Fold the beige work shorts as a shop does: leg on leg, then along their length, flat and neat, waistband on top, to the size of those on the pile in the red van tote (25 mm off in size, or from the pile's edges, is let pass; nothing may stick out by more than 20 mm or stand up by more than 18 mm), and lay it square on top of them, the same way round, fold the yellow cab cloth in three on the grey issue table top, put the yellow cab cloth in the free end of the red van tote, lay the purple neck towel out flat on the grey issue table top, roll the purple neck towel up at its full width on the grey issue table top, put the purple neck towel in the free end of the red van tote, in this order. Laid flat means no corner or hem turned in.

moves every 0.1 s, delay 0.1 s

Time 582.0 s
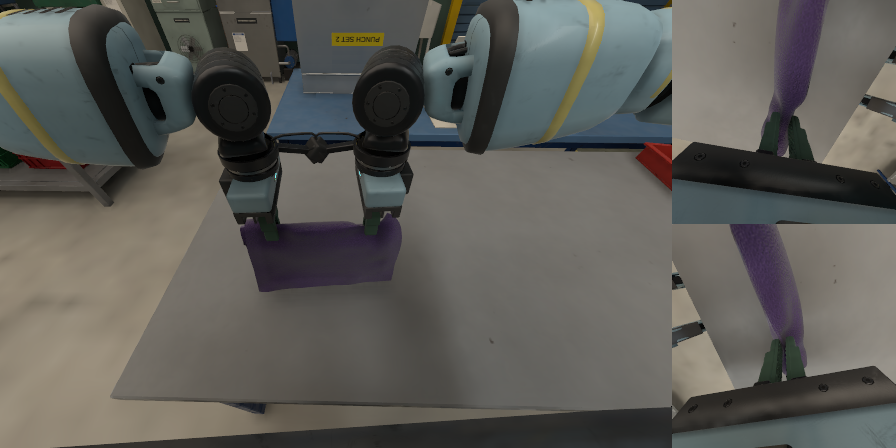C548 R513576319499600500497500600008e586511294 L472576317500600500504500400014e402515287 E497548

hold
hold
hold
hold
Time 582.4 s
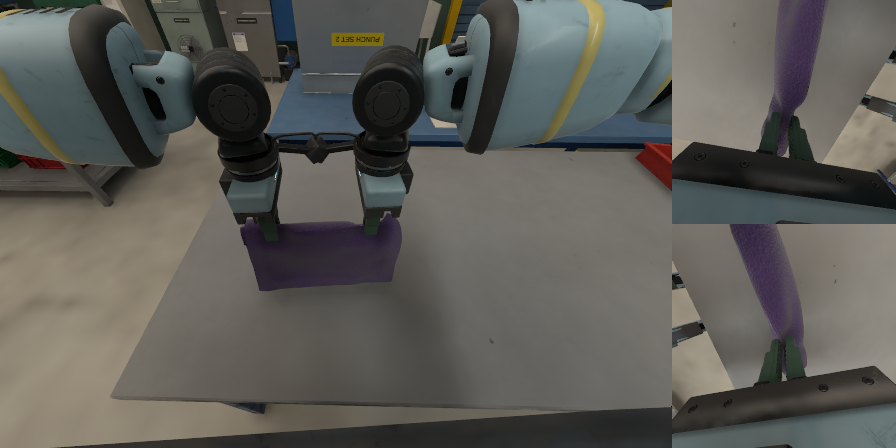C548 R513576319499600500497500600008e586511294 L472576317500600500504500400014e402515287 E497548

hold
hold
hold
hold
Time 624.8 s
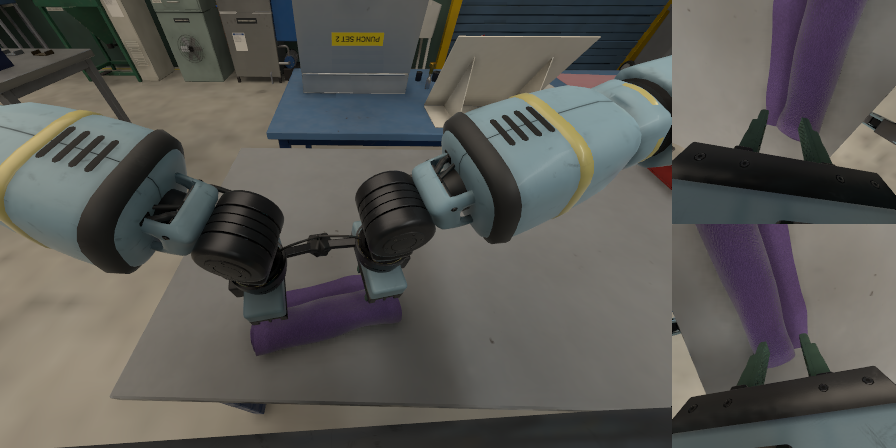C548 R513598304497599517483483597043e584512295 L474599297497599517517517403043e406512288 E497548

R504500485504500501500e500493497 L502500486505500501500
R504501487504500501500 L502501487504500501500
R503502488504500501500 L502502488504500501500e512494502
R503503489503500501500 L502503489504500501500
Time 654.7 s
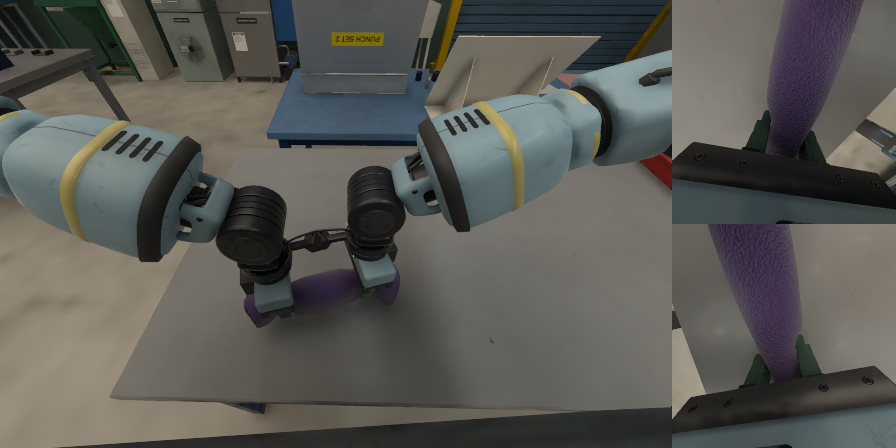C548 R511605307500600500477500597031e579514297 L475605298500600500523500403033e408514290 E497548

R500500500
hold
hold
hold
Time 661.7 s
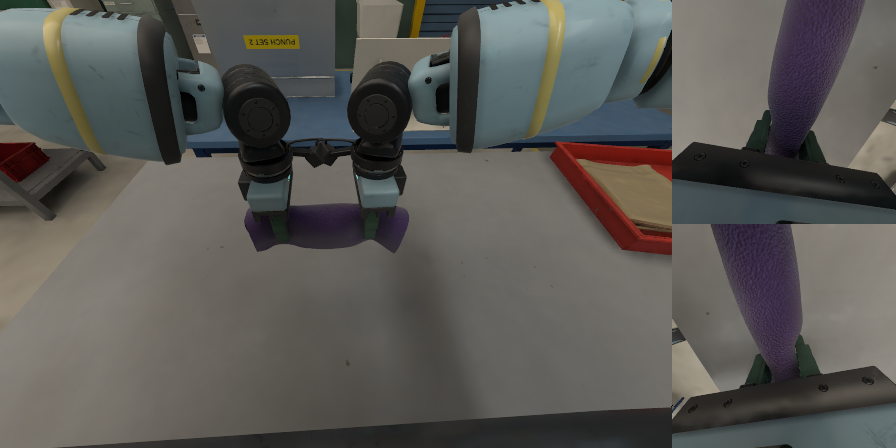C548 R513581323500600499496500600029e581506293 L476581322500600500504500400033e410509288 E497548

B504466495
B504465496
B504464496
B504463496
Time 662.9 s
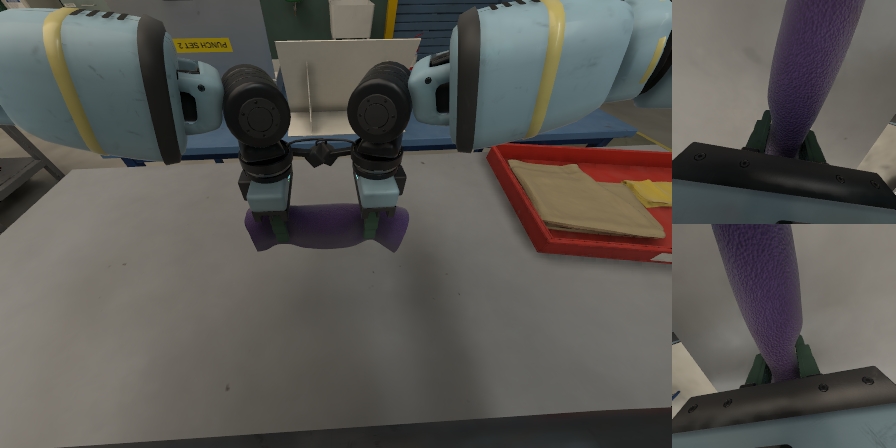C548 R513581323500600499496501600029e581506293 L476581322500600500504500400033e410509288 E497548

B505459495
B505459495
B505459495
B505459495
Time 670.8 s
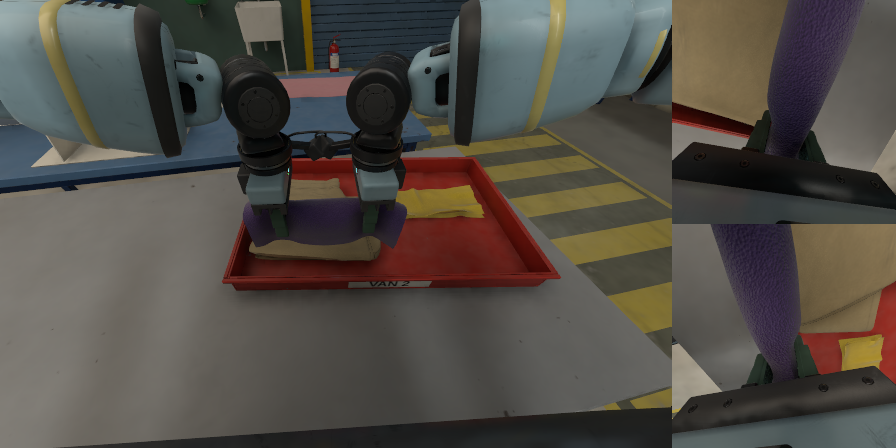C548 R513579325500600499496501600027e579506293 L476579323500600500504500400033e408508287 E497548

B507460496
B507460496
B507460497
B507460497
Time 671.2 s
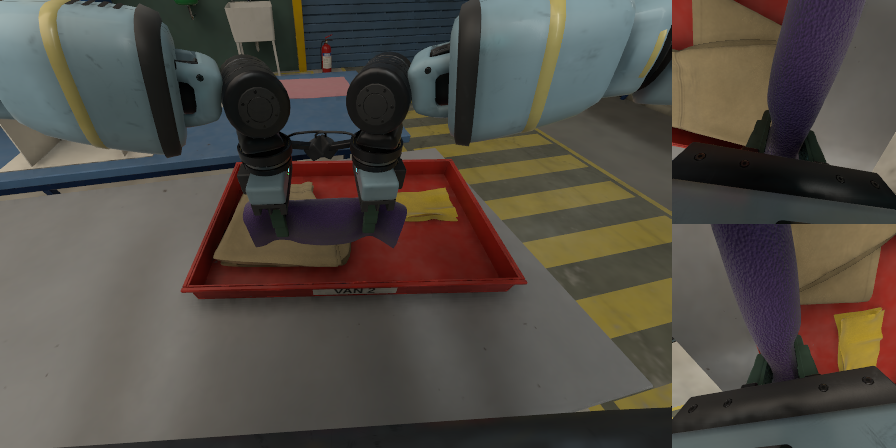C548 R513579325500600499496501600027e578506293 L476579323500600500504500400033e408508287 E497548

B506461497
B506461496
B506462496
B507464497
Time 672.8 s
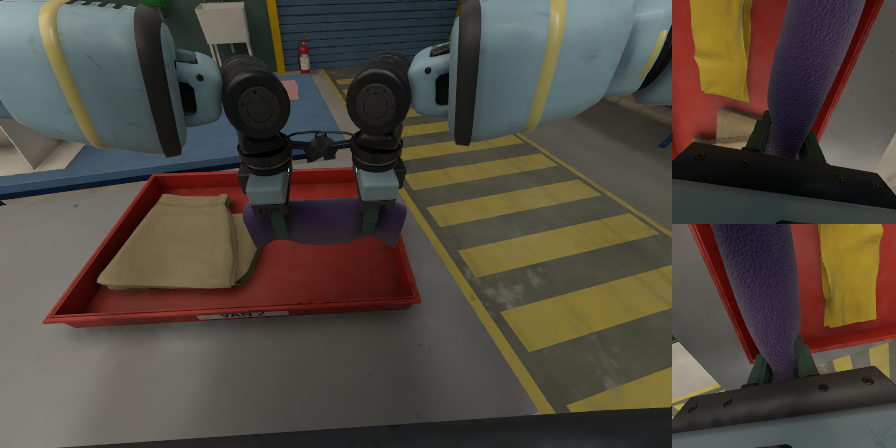C548 R513579325500600499496501600027e580506293 L476579323500600500504500400033e409508288 E497548

B501496500
hold
hold
hold
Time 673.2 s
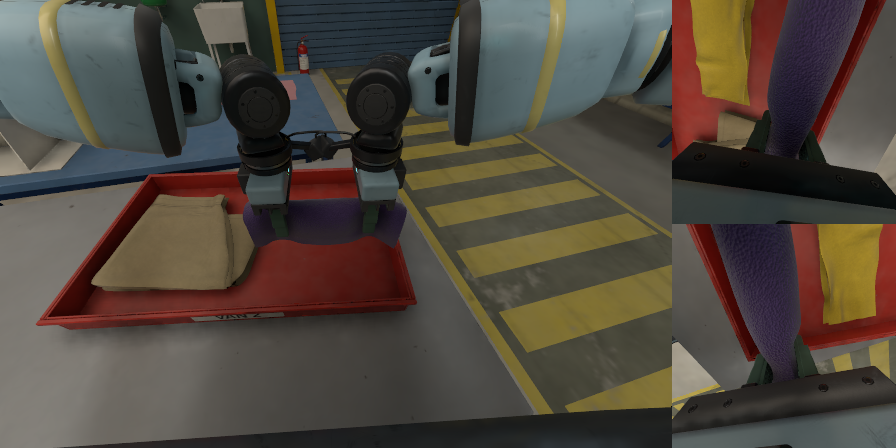C548 R513579325500600499496501600027e581506293 L476579323500600500504500400033e410508288 E497548

hold
hold
R499502502 L499502502
R498504503 L498504503
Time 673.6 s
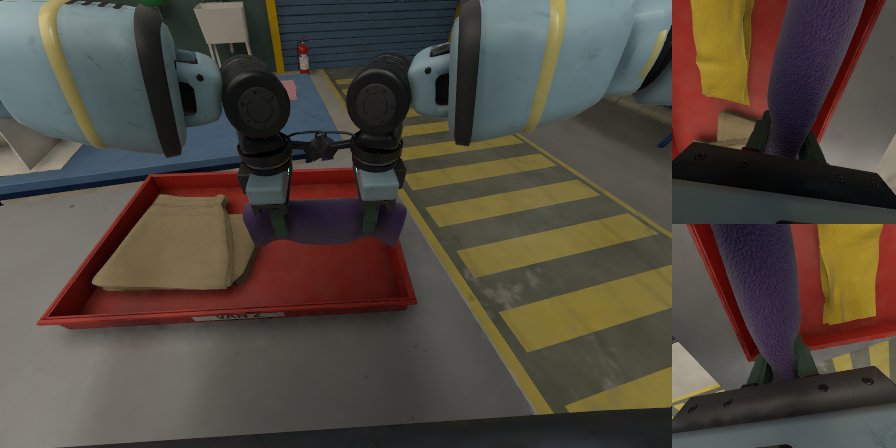C548 R513579325500600499496501600027e581506293 L476580324500600500504500400033e410508288 E497548

R497507505 L497507505
R497508506 L496508506
R497509506 L496509506
R496509506 L496509506
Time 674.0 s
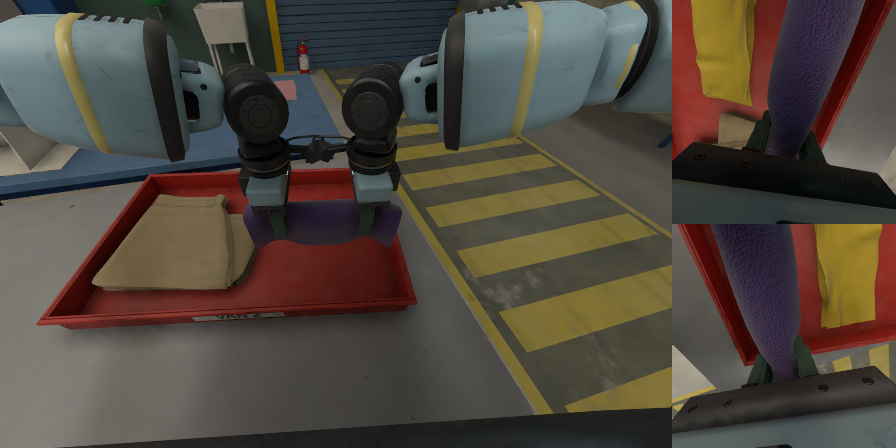C548 R511582327500600499496501600027e579507294 L474583326500600500504500400033e410510288 E497548

R496510506 L496511506
R497512506501500500500 L497512505
R498513505 L497513505
R498513504 L498513505
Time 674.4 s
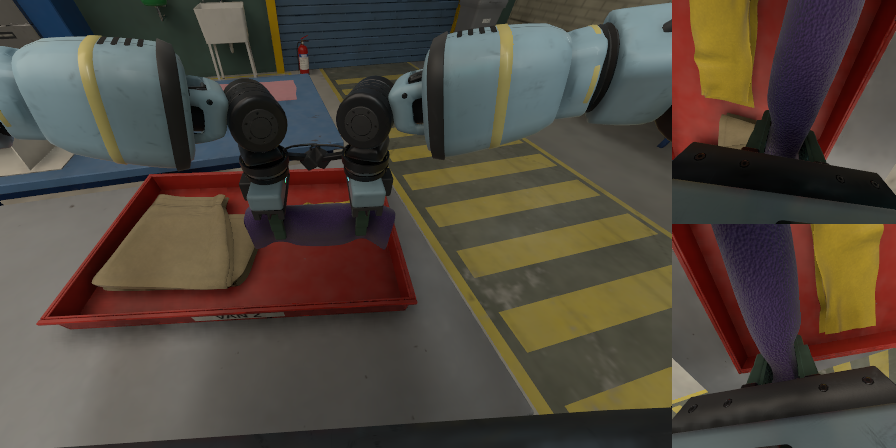C548 R510587330500600500496500600027e577511296 L473587328500600500504500400033e409513290 E497548

R498514504e494505503 L498515504
R498516503 L499515502
R499516502 L500516502e504505503
R500516502 L500517502
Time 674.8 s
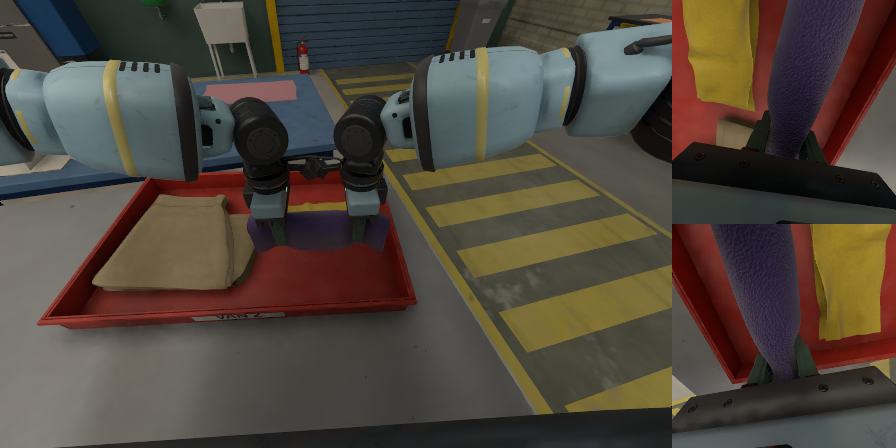C548 R509594331500600500496500600027e575513298 L472594330500600500504500400033e410517291 E497548

R501516502 L500516501
R500516501 L500515501
R500515498 L500515499
R501514495 L500514495
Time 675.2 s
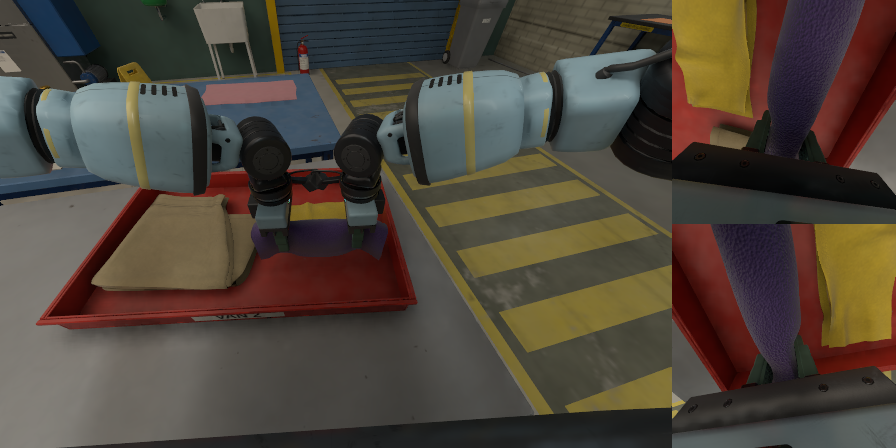C548 R509600332500600500496500600027e574517299 L472600330500600500504500400033e411520292 E497548

R501513493 L501512493
R501512491e500500500 L501511491
R500510491 L500510491
R500508491 L500509491
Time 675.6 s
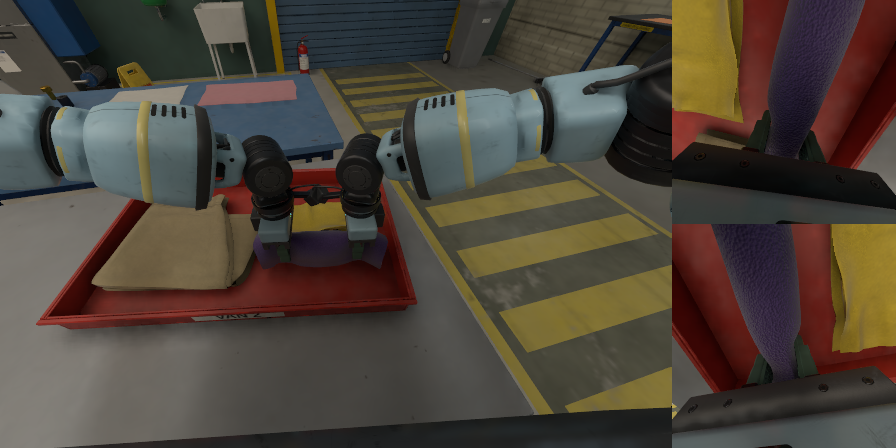C548 R510606329500600500496500600027e574520300 L472606327500600500504500400033e410522293 E497548

R501508491 L500508491
R501506492 L500506492
R500504493 L500505493
R500503494 L500504494e502497500
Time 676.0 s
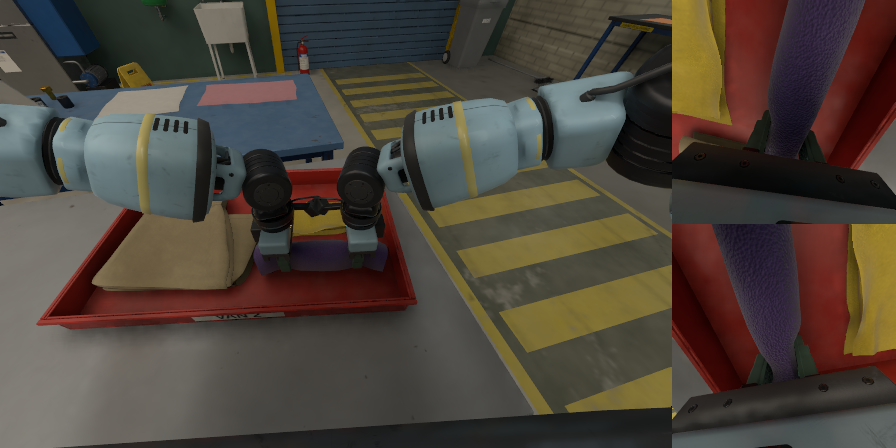C548 R510609325500600500496500600027e574520300 L472609324500600500504500400033e410523293 E497548

Le502497500
R501501499
hold
R500500500
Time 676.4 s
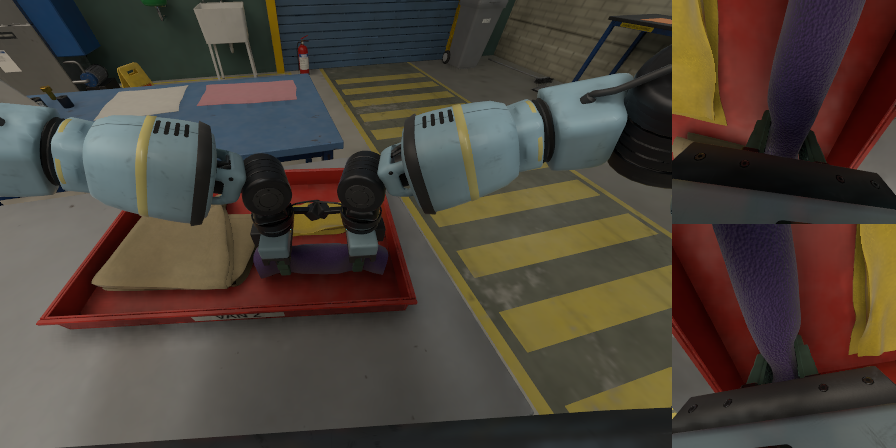C548 R510610324500600500496500600027e574520300 L473610322500600500504500400033e410522292 E497548

L500500499
R500501498 L501501498
R501502497 L501502497
R502503496 L501503496
R502504495 L502504495
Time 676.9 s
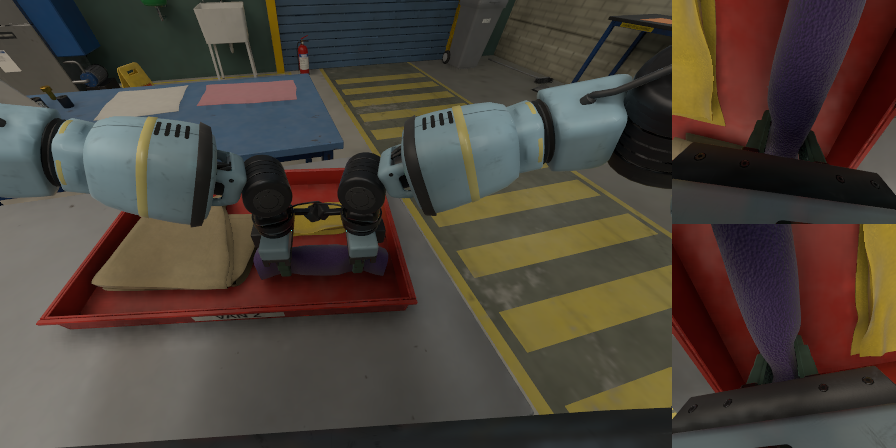C548 R510610323500600500496500600027e575520300 L473610322500600500504500400033e410523293 E497548

R502505495 L502505495
R501505495 L501505495
R501505496 L500506496
R501506496 L500506496
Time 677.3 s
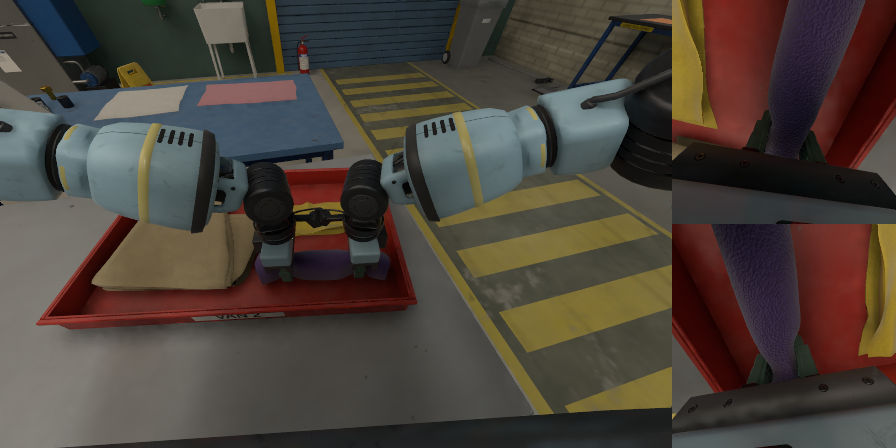C548 R510612321500600500496500600027e575521300 L473612320500600500504500400033e410523293 E497548

R500506497 L500505497
R500504498 L500504498
hold
hold
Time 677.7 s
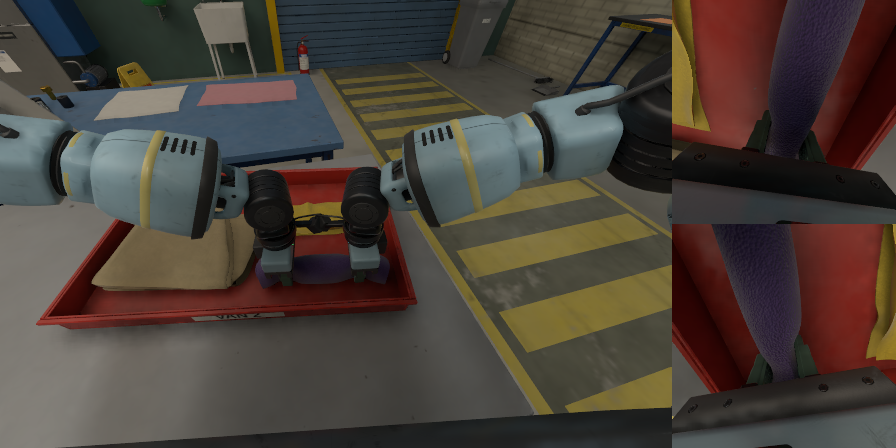C548 R511614320500600500496500600027e575522300 L473614318500600500504500400033e410524293 E497548

R500501500
hold
R500501500500500500523 L500501500500500500519
hold
hold
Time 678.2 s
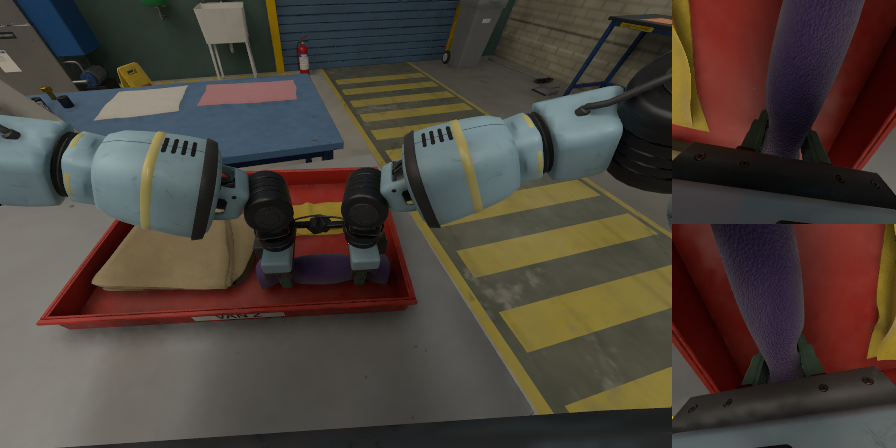C548 R511614320500600500496500600042e575522300 L473615318500600500504500400047e410525293 E497548

hold
hold
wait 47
R500501500500500500540 L500500500500500500540
R500501500500500500540 L500500500500500500540
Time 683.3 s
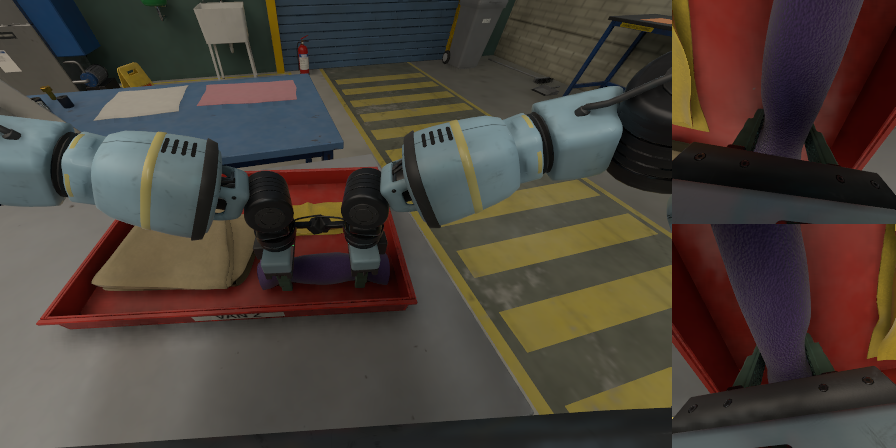C548 R511614320500600500496500600050e575522300 L473615318500600500504500400053e410525293 E497548

R500500500500500500540 L500500501500500500536
R500500500500500500528
hold
hold
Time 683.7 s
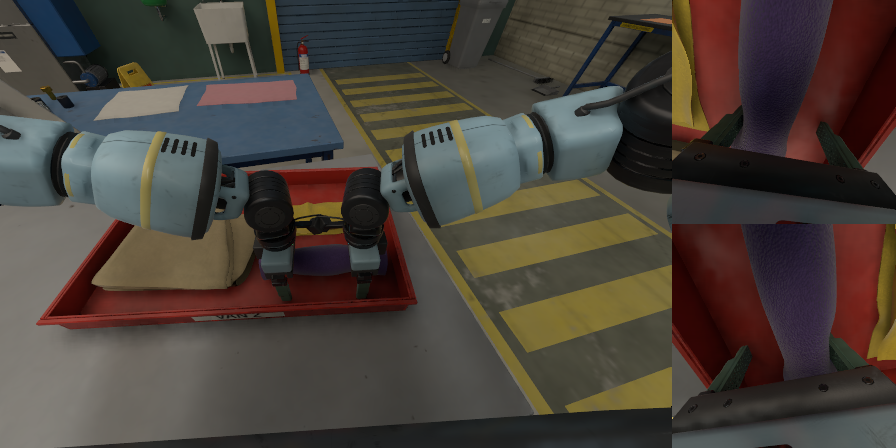C548 R511614320500600500496500600096e575522300 L473614318500600500504500400096e410525293 E497548

hold
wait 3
R500498502500500500508 L500498501500500500508
R500496503 L500496502
R500495504e499495499 L500496504
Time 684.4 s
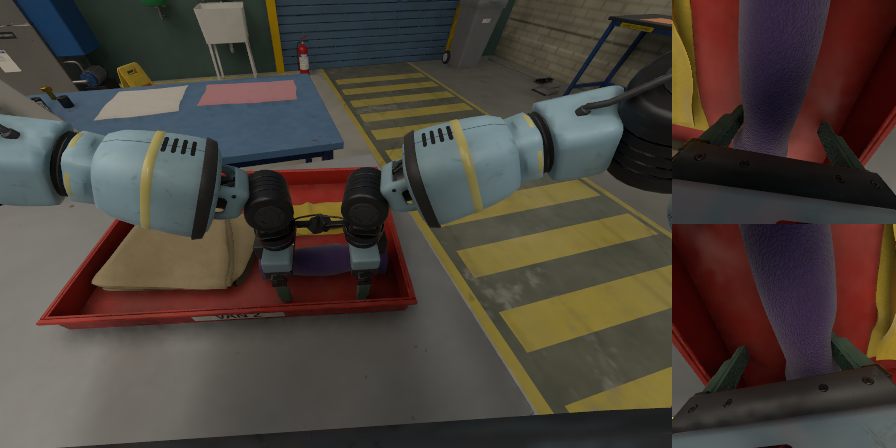C548 R511614320500600500496500600104e575522300 L473614319500600500504500400104e410524293 E497548

R500496505 L500496505
R499497507 L500497506
R499499508 L499498507
R500499508 L500499507
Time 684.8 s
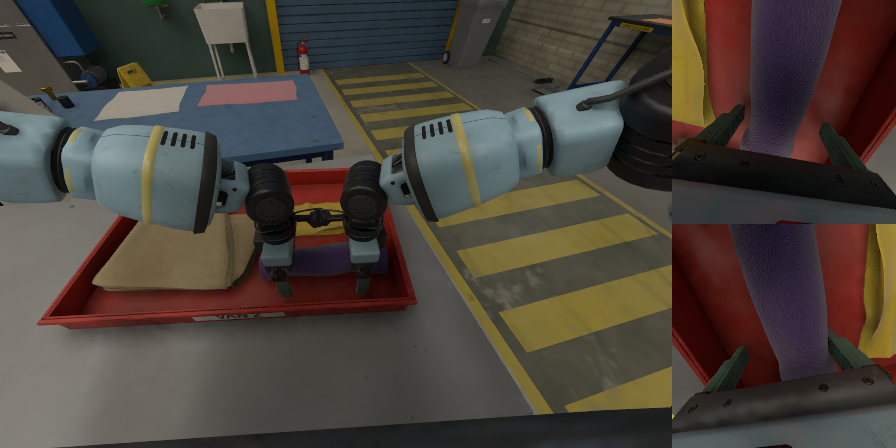C548 R510612323500600500496500600104e575521300 L473613321500600500504500400104e410524293 E497548

R500499507 L500500506
R500499505 L500500504
hold
hold
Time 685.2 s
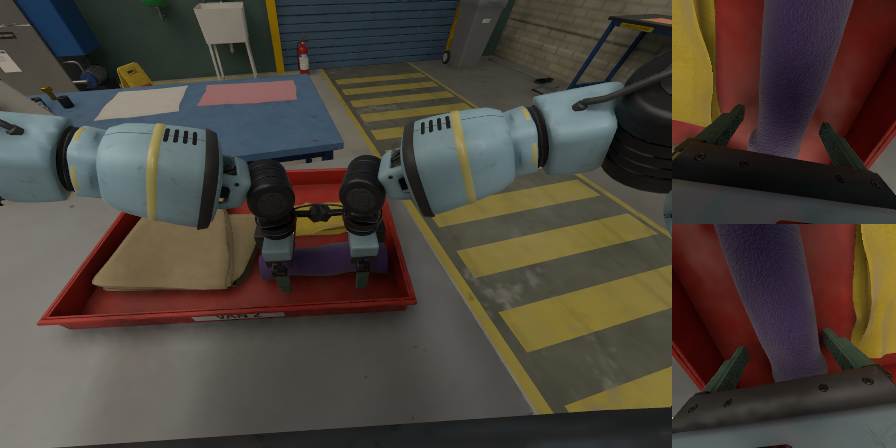C548 R511612325500600500496500600104e575522300 L473612323500600500504500400104e411525293 E497548

hold
R500496502 L500495501
R499490504 L500489501
R499485505 L500484502
R500482504 L500481501e499489497
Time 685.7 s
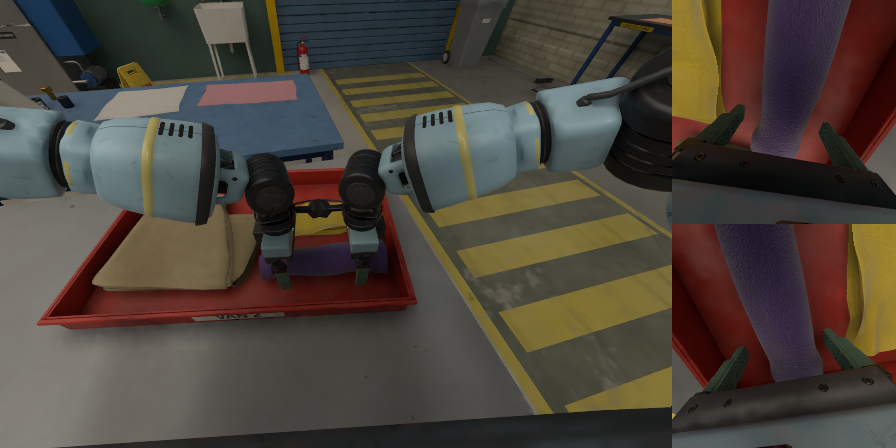C548 R510609326500600500496500600104e575521300 L473609323500600500504500400104e410524293 E497548

R501478503 L499478501e499486496
R502476501e503486495 L498476501e497484495
R503474500e503485495 L497474500
R503473500e505485494 L497473500
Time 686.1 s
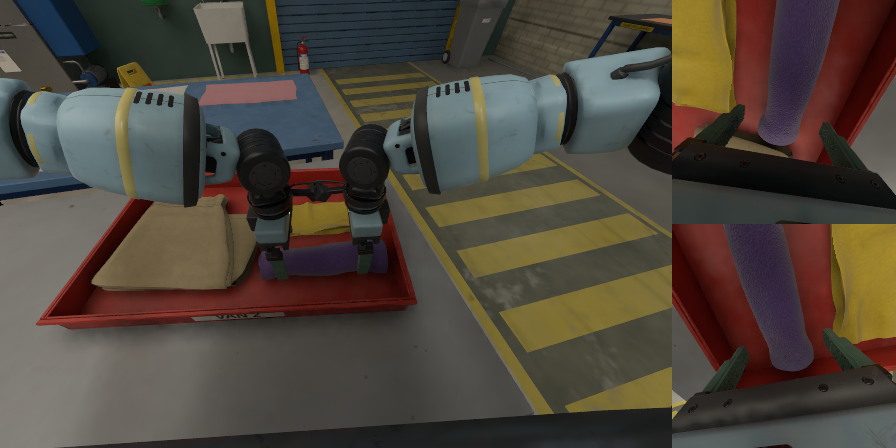C548 R511600327500600500496499600104e576516298 L473600324500600500504500400104e409518291 E497548

R506474500 L494475499
R510475499 L490475499
R516477498 L484477498
R521478497 L479478496
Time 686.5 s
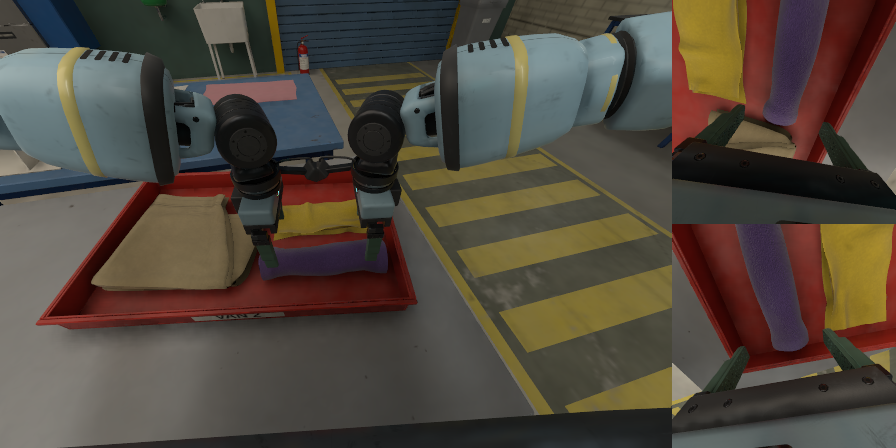C548 R514588327500600501496499600104e580510295 L469588323501600500504500400104e406513288 E497548

R524482497e522489489 L475481495
R526484497 L474484496
R526487497 L475488496
R525490496 L475490495
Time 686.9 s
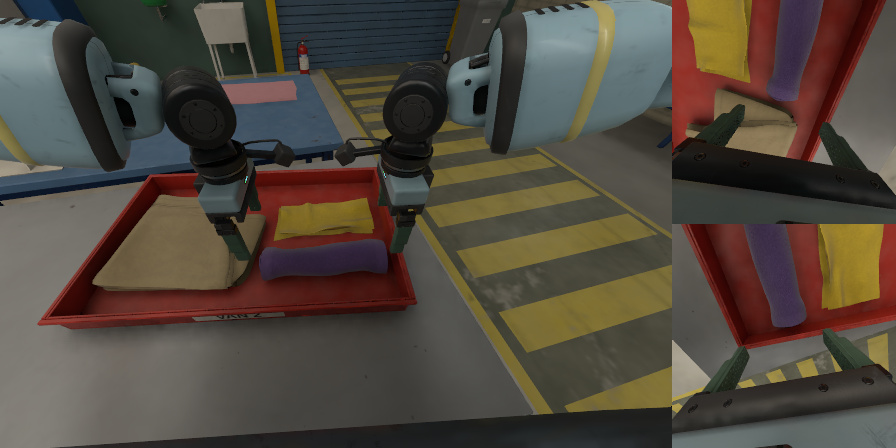C548 R525581326500600501496499600104e590507291 L459581322501600500504500400104e397510282 E497548

R523491496 L476491495e483497486
R522492497 L477492496e485496486
R521495497e520508493 L479494496
R520496497e518509494 L481495496
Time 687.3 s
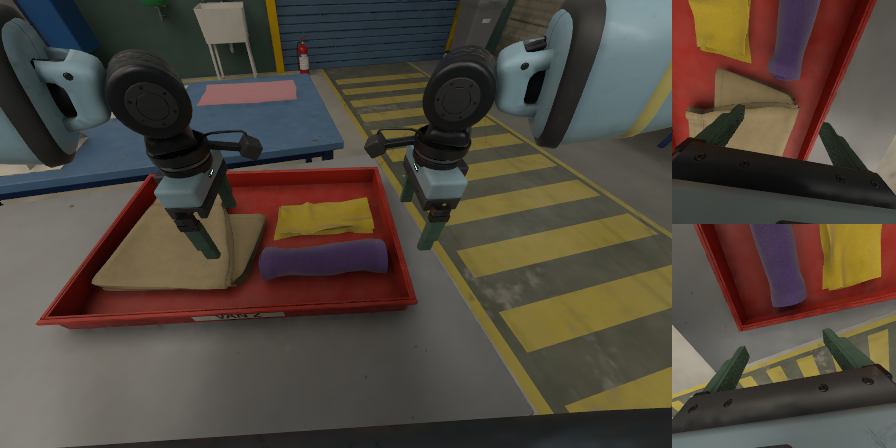C548 R535577324500600501496499600104e599506286 L449577320501600500504500400104e389509276 E497548

R517498497 L483497497500500501500
R514498498 L486499497
R508499499 L492499498
hold
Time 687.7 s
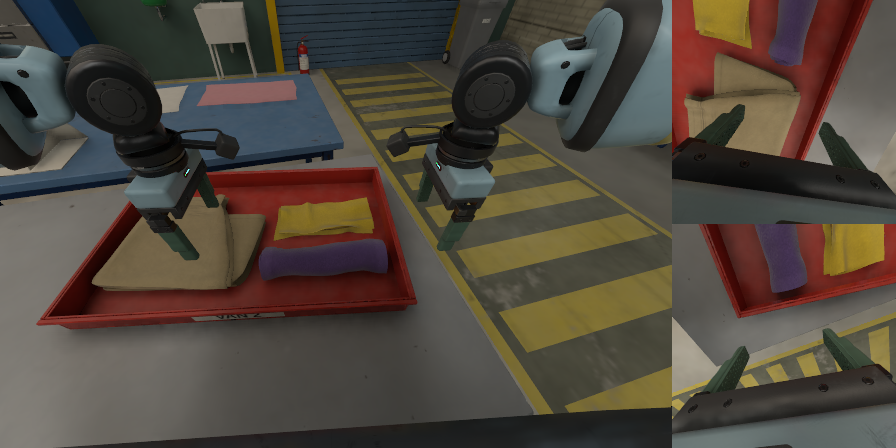C548 R542576323500600501496499600104e606508283 L442576318500600500504500400104e383509272 E497548

hold
hold
hold
hold
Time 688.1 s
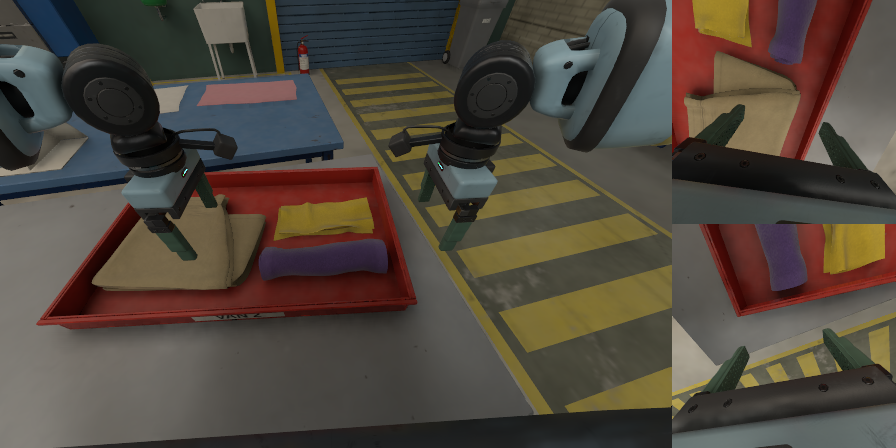C548 R542576323500600501496499600104e607508282 L442576318500600500504500400104e383509272 E497548

hold
hold
hold
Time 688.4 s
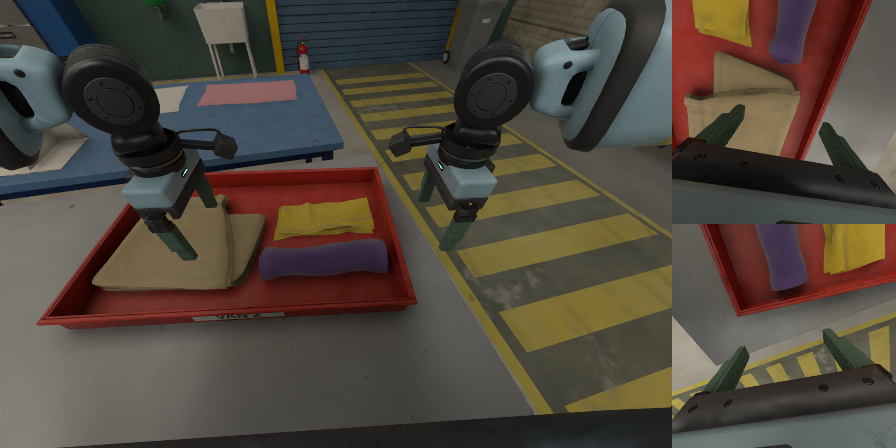C548 R542576323500600501496499600104e607508282 L442576318500600500504500400104e383509272 E497548

hold
hold
hold
hold
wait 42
done
